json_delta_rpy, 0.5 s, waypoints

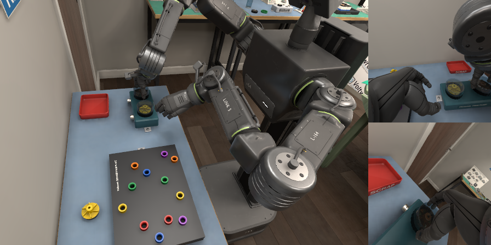R 514 -180 66, 0 0 -100, 12 -99 0, 57, tips 12 5 105, 20 74 105, 5 74 105, -8 34 55, -18 33 50. L 464 -5 120, 15 -55 -82, -96 -27 0, 24, tips 13 -14 105, 13 -64 105, 5 -37 62, -8 -34 56, -18 -33 50. Base. Camera 613 518 582, -28 -67 -69, -95 29 11

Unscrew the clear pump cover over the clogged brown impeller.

{"right": {"position": {"x": -1.0, "y": 0.6, "z": -0.5}, "rotation": {"roll": 0.0, "pitch": 0.4, "yaw": 52.6}, "grip": 0.44, "thumb": {"thumb_x": 4.3, "thumb_y": 49.1, "thumb_z": -16.3}, "index": {"index_x": -1.2, "index_y": -25.9, "index_z": -3.9}, "middle": {"middle_x": -1.0, "middle_y": -25.4, "middle_z": -5.9}, "ring": {"ring_x": 0.1, "ring_y": -0.1, "ring_z": -4.4}, "little": {"little_x": 0.6, "little_y": 0.3, "little_z": -3.9}}, "left": {"position": {"x": -0.3, "y": 0.7, "z": 0.1}, "thumb": {"thumb_x": 0.2, "thumb_y": -0.2, "thumb_z": 0.1}, "index": {"index_x": -0.1, "index_y": -0.1, "index_z": 0.0}, "middle": {"middle_x": 0.0, "middle_y": 0.0, "middle_z": 0.4}, "ring": {"ring_x": -0.1, "ring_y": 0.1, "ring_z": 0.2}, "little": {"little_x": 0.3, "little_y": 0.0, "little_z": 0.2}}}
